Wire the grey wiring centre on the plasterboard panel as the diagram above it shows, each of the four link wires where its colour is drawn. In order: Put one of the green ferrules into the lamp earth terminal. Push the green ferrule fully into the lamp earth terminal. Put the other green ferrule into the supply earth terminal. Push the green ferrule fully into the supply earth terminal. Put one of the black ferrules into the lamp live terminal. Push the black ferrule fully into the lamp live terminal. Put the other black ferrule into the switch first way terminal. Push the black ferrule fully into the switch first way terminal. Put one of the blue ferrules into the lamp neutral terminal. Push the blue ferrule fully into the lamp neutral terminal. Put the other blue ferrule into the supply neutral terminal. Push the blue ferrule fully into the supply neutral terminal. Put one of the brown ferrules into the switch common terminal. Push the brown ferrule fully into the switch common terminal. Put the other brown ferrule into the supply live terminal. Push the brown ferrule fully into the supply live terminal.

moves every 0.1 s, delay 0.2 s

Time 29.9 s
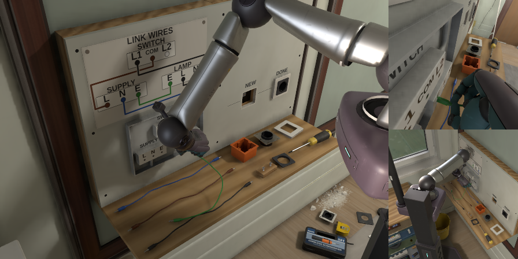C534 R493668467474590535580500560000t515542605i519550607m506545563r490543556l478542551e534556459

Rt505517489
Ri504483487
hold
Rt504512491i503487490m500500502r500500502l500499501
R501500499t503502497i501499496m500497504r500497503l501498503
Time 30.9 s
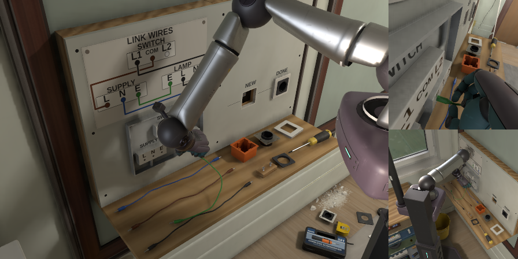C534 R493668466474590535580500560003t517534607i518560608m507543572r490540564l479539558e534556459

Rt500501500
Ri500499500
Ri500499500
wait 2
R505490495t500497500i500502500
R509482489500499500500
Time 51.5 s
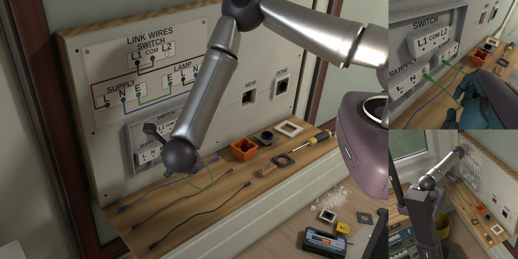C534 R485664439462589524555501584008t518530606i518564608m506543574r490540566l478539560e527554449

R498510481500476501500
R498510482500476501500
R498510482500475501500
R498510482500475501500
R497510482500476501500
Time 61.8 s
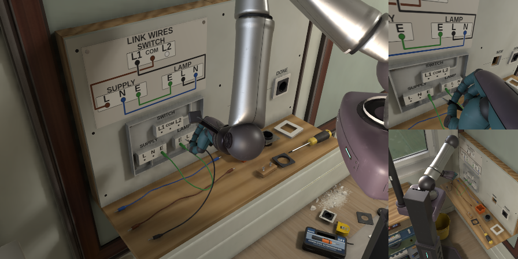C534 R499637434447580527520481596000t519537606i519555608m507545563r490543556l478542551e532529439

R509524524488520505500t501506497
R508524524488520506500
R507523524488520506500
R507524524487520506500
R507523524487520506500
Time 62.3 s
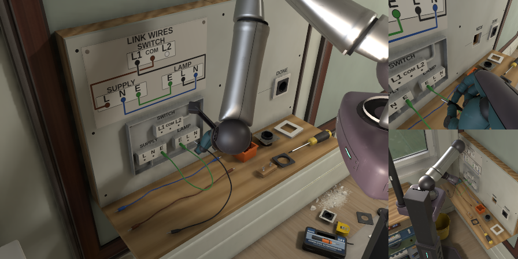C534 R504649446450582528551501586000t519536606i519555608m507545563r490543556l478542551e536537453

R507524524488520506500
R506524524488519506500
R502527527489518505500
R497529530490515504500e516522525
R492526529494510503500
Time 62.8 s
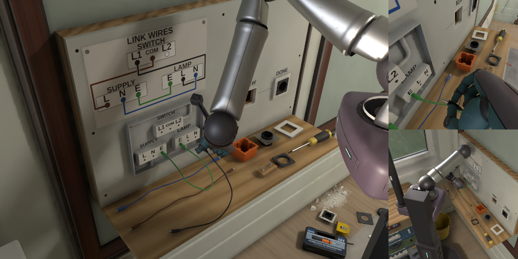C534 R506658455451582528570519569000t519536606i519555608m507545563r490543556l478542551e541542462

R490521525497505502500
R492513515499502501500
hold
hold
hold
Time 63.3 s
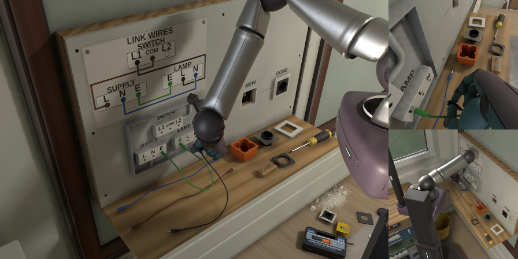C534 R503668465451583528577526558000t519536606i519555608m507545563r490543556l478542551e545550469

R501499500
hold
hold
hold
hold
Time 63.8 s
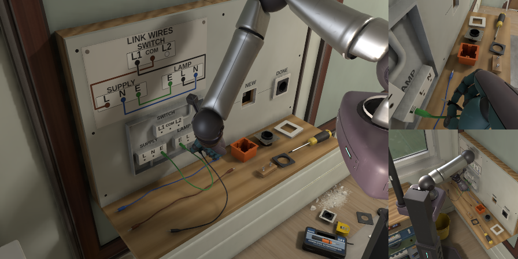C534 R503668465451583528577526558000t519536606i519555608m507545563r490543556l478542551e545550469

hold
R497501505499498499500
R492502511498496498500
R490503516498495498500
R490503516498495498500
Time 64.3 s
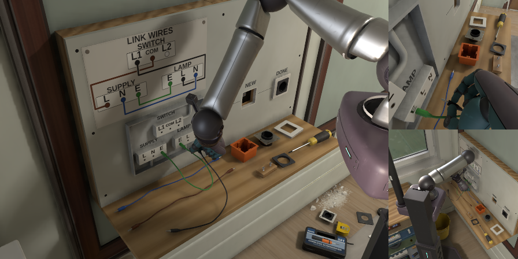C534 R502668466451583527577526559000t519536606i519555608m507545563r490543556l478542551e545550469

R492502512
R494501508
R496500505
R497499505t499507496
R498498504499500500500
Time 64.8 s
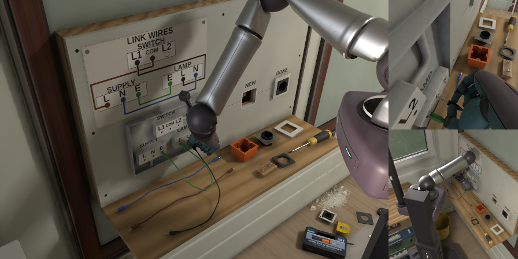C534 R498669471452585523574526562000t519536606i519555608m507545563r490543556l478542551e547550470

R499497503498499499500
R499496501497499498500
R500495501497499497500
R500495501497499498500
R501495501
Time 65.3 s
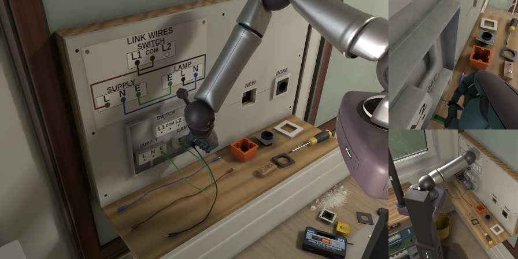C534 R497668473453586520574526562000t518536606i519555608m507545563r490543556l478542551e548549471

R501496501499500499500t501508496i502491495
R500497500t501510495i502489494
Rt501512494i502488493
Rt502513493i502486491
Rt502514492i500484489
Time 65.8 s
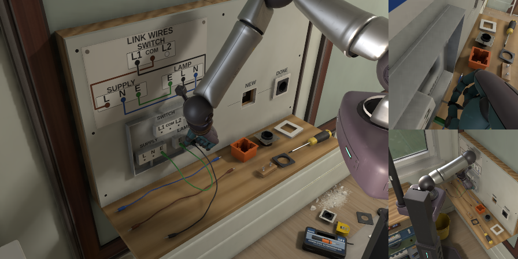C534 R498667473455587518574526562000t517536606i521556609m507545563r490543556l478542551e549548471

Rt503515491i501484488
Rt503512493i503486491
Rt503513492i503485490
Rt503517489i504482487
Rt503513492i503485490
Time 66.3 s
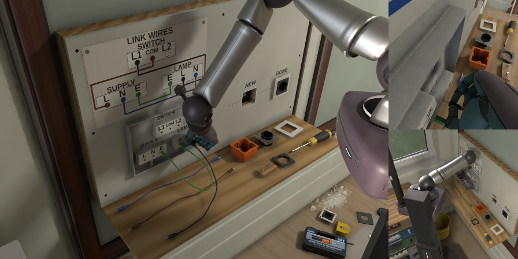C534 R497667473455587518574526562000t517537606i518556609m507545563r490543556l478542551e549548471

R500499501t503516491i504483488
R499499502t503519488i504480485
R498499503t504522485i505478482
R498499503t505524483i506476480
R497499504t506526480i507474477
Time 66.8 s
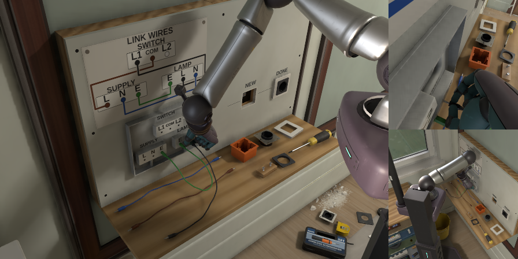C534 R497667473455587518574526562000t517537606i519556609m507545563r490543556l478542551e549548471

R496499505t506527479i507473476
R496498505
R497499504
hold
hold
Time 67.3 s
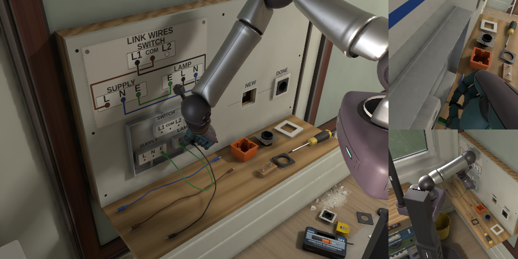C534 R496667474455587518574526562000t516538606i518556609m507545563r490543556l478542551e549548471

R499499501t505523483i506476480
R502499498t502511494i502488493
R505499493500502501500t500499500i500501500
R508500488501504501500t499497500i498503500
R510502485501504501500t499495500i495505499
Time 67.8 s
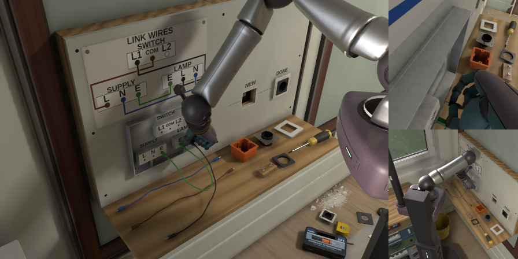C534 R497667474455587518575526562000t517537606i523556610m507545563r490543556l478542551e549548471

R511503485501503500500
R508502491t500498500i499503500
R505501495500501500500i499501499m500499505r500499502l500499501
Rt501500500m500500506r500498506l501498505
Rm500500506r500498504l500499504
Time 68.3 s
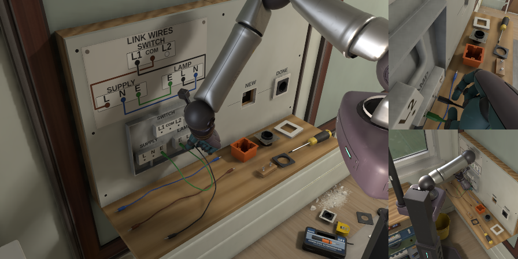C534 R500668469455587521577526558005t516533606i519561609m507545563r490543556l478542551e547548470

Rm500500506r501497504l500499503
Rm500499505r501498504l500500502
Rm500500502
Rt501505500i501495500m500500502r500501504l501499504
hold
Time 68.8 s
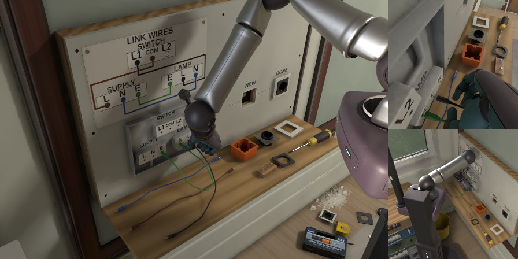C534 R500668469455587521577526558005t517533606i518562608m507543573r491539563l478540556e547549470

Ri500495500
Ri500495500
Ri500495500
Rt500501500i501495499
Rt500502500i501495498
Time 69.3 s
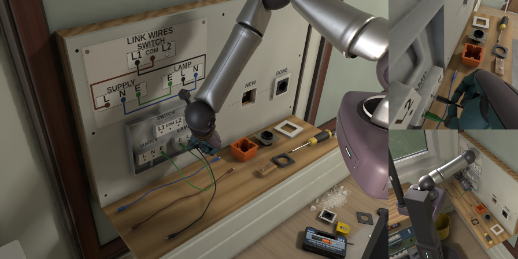C534 R500668469455587521577526558000t518538606i519555609m507544574r490540566l479539560e547549470

Rt500504500i501497499
Rt500502498i501497498
Rt500504497i501495497m500500498r500500498l500501498
Rt500504497m500500497r500500497
Ri500495497l501501498
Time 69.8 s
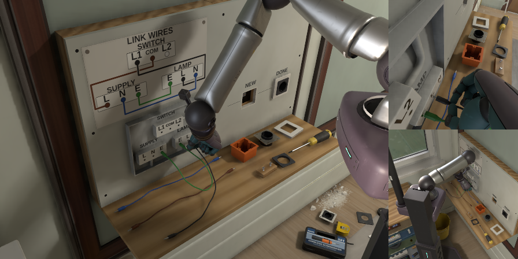C534 R500668469455587521577526558000t518538606i520552608m507544574r490540566l479539559e547549470

R500500501t500505498i501494497m500500497r500500497l500500498
Rt500506497m500500497l500500498
R500499502t500507497i501493496r499501498l500500498
R498499504m500500498r499501498l500501498
R497498505t500508496i501492495
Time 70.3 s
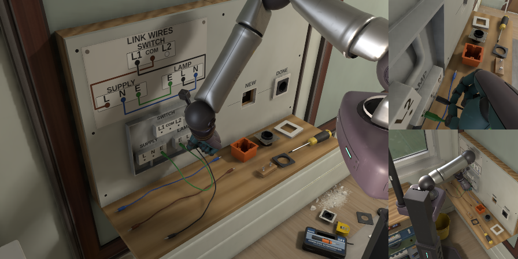C534 R500668469455587521577526558000t518538606i520552608m507544569r491540562l479540556e547549470

R496498507
R495498509t501509495i502491494
R494498510e503503503
R493498511t502510495i500490493
R493498512i502489493m500500499
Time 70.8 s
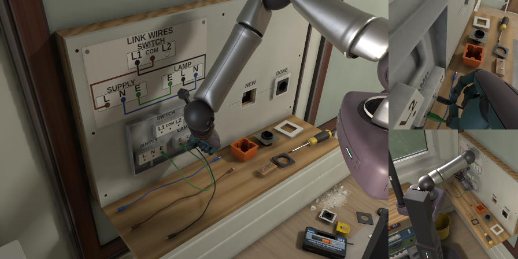C534 R499668470455587521577526558000t516539606i520552608m507544568r490541560l478541554e547549470

R492498513
R491498514t504511494i502488492r500501499l501500499
R492499512
R492498513t505512494i502486491m500500499r500501499
R492498512
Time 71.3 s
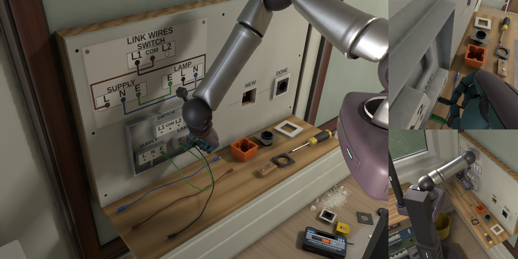C534 R498668471455587521577526558000t514539605i520553608m507544567r490542560l478541554e548550471

R494498509t506513493i503485490r500500499l500500499
R497499506
R499499502t506514492i504484489m500501499r500500499
R501500499
R502500498t506515491i504484488m500501499r500501499l500501499
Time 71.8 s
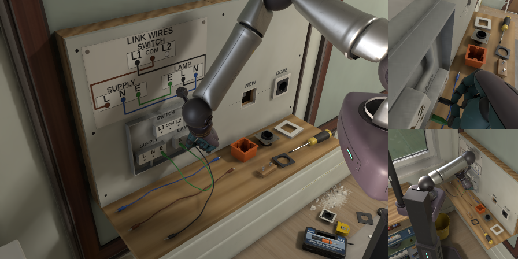C534 R498668471455587521577526558000t514539605i519552608m507544566r490542558l478541553e548549471

R503500497
Rt506516491i504483488m500500499r500501499
Rt506517490i504483487r500500499
Ri504483487m500500499
Ri504483487m500500499r500500499l500500499
hold
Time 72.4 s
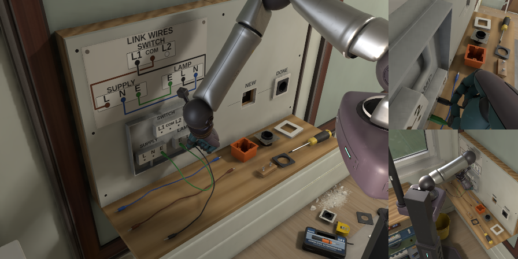C534 R499668471455587521577526558000t514540605i519551608m507545564r490543557l478542552e548549471

hold
Rt504515491i503486489
Rt503507496i501495495m499501503r500500503l501498502
Rt502496500i499506499m500497506r500499504l501499504
Rt502493501i499510500m500499506r500498508l501498505
Rt502492501i499510501l500499504
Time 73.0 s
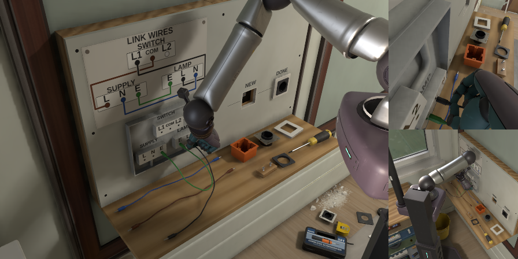C534 R499668471455587521577526558000t516540605i519551607m507545564r490542557l478541551e548549471

Ri499506501m500500502
Rt500498500m500500502r500500502l500500502
Ri500499500m500500504
Rt500501500m500500502r500500501l501500502
Rm500500502
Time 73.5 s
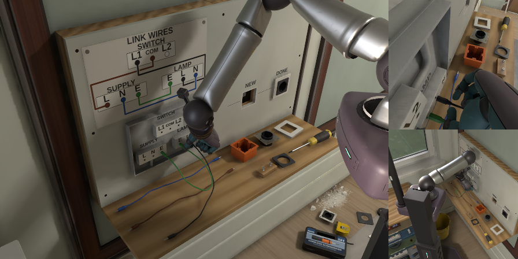C534 R499668471455587521577526558005t518532606i518562608m507543571r490540565l478539557e548549471

Rm499500502
Rl500500501
hold
hold
R506491496t500497500i500503500
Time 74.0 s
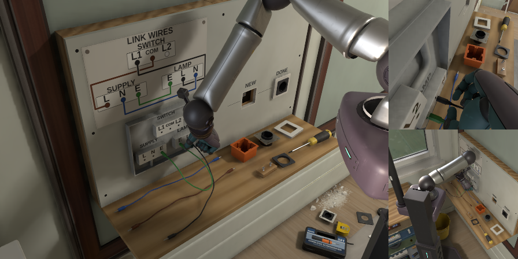C534 R499668471455587521577526558004t518533606i518561608m506543574r490540566l479539559e548549471

R512482491
R520478480500498500500
R524481470501494500500
R518491465503488500500
R508500465504482500500e487500489
